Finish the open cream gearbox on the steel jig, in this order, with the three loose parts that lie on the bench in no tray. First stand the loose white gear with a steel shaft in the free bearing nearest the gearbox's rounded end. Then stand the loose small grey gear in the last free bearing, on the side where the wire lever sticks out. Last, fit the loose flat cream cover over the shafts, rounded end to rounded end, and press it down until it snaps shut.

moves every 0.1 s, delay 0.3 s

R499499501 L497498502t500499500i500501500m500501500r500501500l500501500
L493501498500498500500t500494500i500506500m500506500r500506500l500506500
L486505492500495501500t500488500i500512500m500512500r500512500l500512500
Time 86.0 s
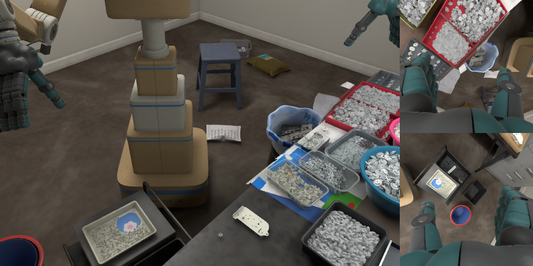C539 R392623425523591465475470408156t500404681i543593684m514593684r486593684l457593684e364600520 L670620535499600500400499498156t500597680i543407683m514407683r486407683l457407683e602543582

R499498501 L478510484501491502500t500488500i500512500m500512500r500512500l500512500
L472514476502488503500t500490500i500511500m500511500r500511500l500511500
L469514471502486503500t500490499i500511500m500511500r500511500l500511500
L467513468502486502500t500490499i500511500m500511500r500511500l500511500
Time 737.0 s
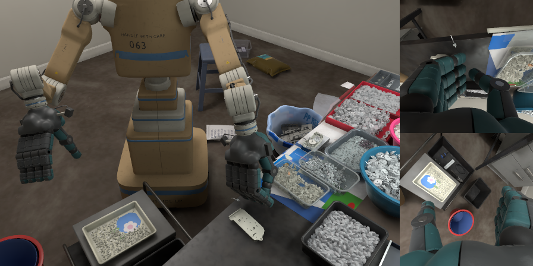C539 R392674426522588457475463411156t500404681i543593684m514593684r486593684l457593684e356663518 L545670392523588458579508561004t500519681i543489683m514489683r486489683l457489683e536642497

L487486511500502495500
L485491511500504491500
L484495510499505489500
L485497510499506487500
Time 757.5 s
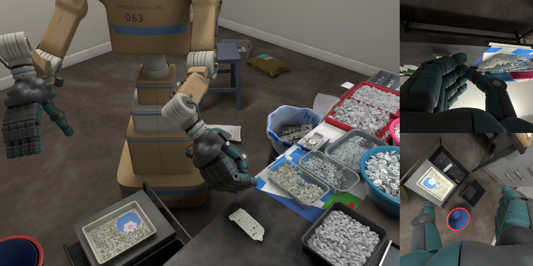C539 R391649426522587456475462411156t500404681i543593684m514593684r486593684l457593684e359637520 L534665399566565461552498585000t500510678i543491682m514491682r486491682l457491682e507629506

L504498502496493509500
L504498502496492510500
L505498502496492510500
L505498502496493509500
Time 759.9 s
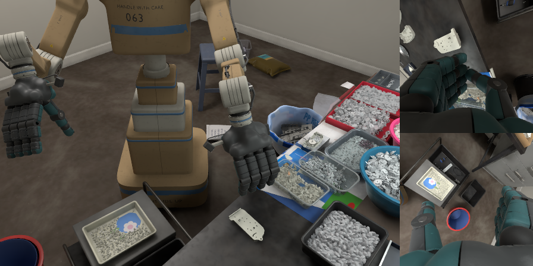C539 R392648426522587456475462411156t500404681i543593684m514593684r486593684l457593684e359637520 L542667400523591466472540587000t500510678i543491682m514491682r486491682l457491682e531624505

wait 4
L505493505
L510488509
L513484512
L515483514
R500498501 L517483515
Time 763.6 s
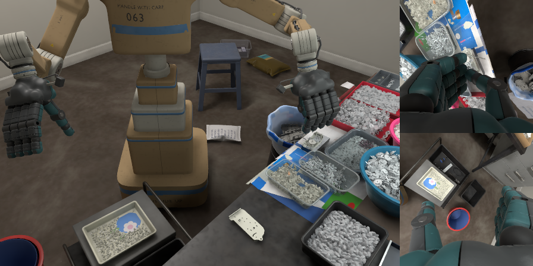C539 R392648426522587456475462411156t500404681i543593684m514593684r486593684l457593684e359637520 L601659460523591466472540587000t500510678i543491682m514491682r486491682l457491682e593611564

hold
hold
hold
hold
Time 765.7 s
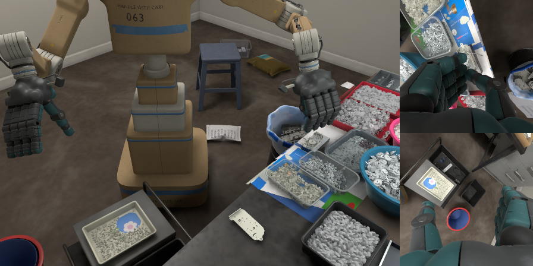C539 R392648426522587456475462411156t500404681i543593684m514593684r486593684l457593684e359637520 L603661462523591466472540587000t500510678i543491682m514491682r486491682l457491682e595608567

L500503500
L501503500
L501502500
L500501501
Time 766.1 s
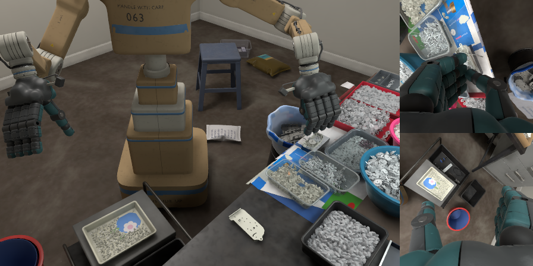C539 R392648426522587456475462411156t500404681i543593684m514593684r486593684l457593684e359637520 L603663461523591466472540587000t500510678i543491682m514491682r486491682l457491682e594611567

L499499501
hold
L499498501
hold
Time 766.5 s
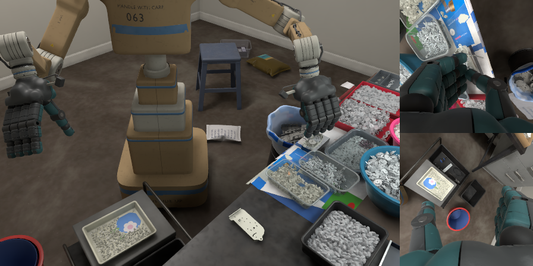C539 R392648426522587456475462411156t500404681i543593684m514593684r486593684l457593684e359637520 L604665461523591466472540587000t500510678i543491682m514491682r486491682l457491682e593613567

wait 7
L500499501
hold
L500500501
hold
L499499501
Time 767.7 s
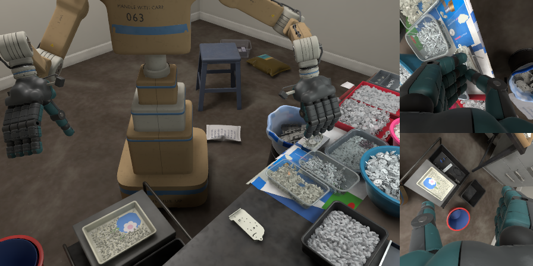C539 R392648426522587456475462411156t500404681i543593684m514593684r486593684l457593684e359637520 L604666461523591466472540587000t500510678i543491682m514491682r486491682l457491682e593613566

L500499501
L500499501
L500499501
hold
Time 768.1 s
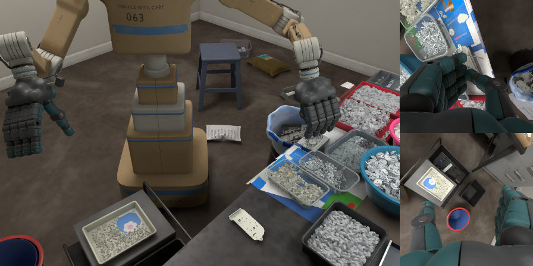C539 R392648426522587456475462411156t500404681i543593684m514593684r486593684l457593684e359637520 L604667461523591466472540587000t500510678i543491682m514491682r486491682l457491682e592614566

hold
hold
hold
hold
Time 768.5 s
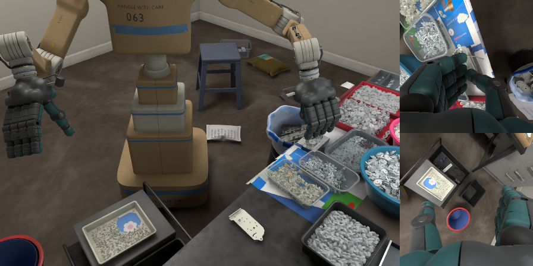C539 R392648426522587456475462411156t500404681i543593684m514593684r486593684l457593684e359637520 L604667460523591466472540587000t500510678i543491682m514491682r486491682l457491682e592614566

hold
hold
hold
L499498501
hold
hold
L499498501
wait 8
L500498502
L500499502
L500499501
hold
hold
hold
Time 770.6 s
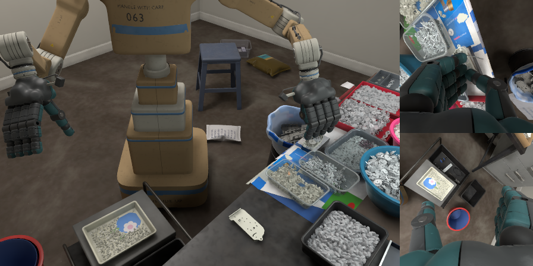C539 R392648426522587456475462411156t500404681i543593684m514593684r486593684l457593684e359637520 L604668460523591466472540587000t500510678i543491682m514491682r486491682l457491682e592614566

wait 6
L500498501
hold
L500498501
hold
hold
L499498502
hold
hold
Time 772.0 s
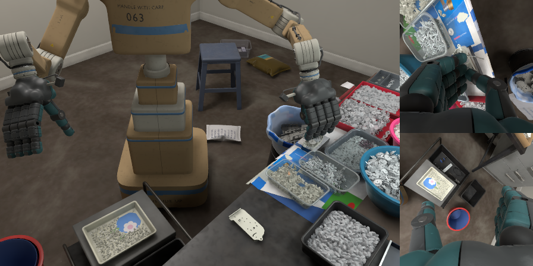C539 R392648426522587456475462411156t500404681i543593684m514593684r486593684l457593684e359637520 L604668460523591466472540587000t500510678i543491682m514491682r486491682l457491682e592615566

hold
hold
hold
L500498500
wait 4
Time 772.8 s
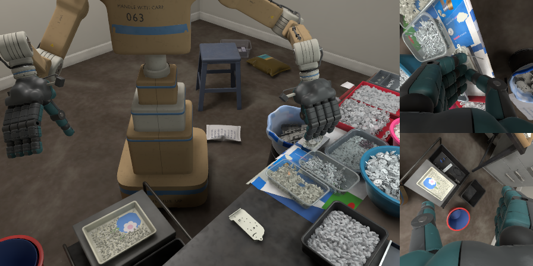C539 R392648426522587456475462411156t500404681i543593684m514593684r486593684l457593684e359637520 L604668460523591466472540587000t500510678i543491682m514491682r486491682l457491682e592615566

hold
hold
hold
hold
hold
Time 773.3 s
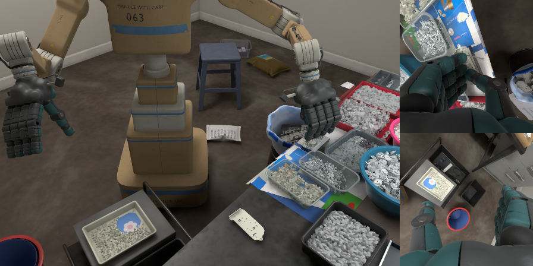C539 R392648426522587456475462411156t500404681i543593684m514593684r486593684l457593684e359637520 L604668460523591466472540587000t500510678i543491682m514491682r486491682l457491682e592615566

hold
L500498501
hold
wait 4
L500498502
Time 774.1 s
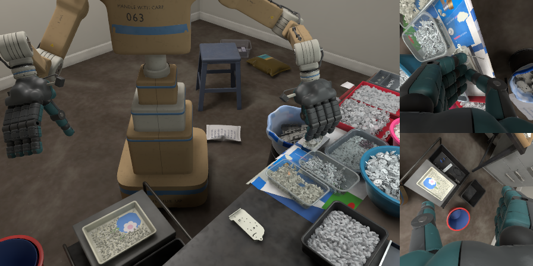C539 R392648426522587456475462411156t500404681i543593684m514593684r486593684l457593684e359637520 L605668460523591466472540587000t500510678i543491682m514491682r486491682l457491682e592615566

hold
hold
hold
hold
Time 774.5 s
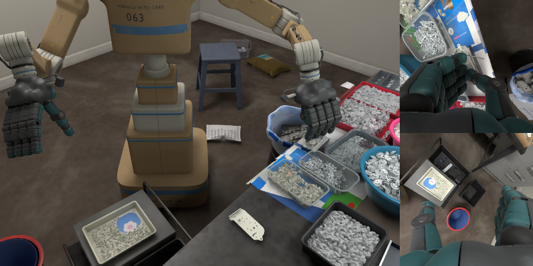C539 R392648426522587456475462411156t500404681i543593684m514593684r486593684l457593684e359637520 L605668460523591466472540587000t500510678i543491682m514491682r486491682l457491682e592615566

hold
L499498501
hold
hold
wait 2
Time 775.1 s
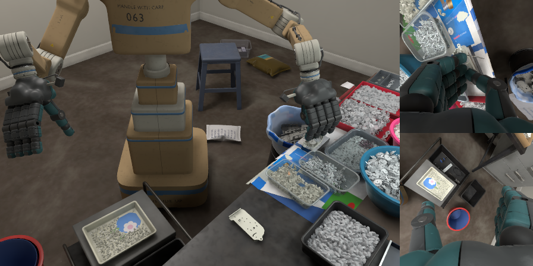C539 R392648426522587456475462411156t500404681i543593684m514593684r486593684l457593684e359637520 L605668460523591466472540587000t500510678i543491682m514491682r486491682l457491682e592615566

hold
hold
hold
hold
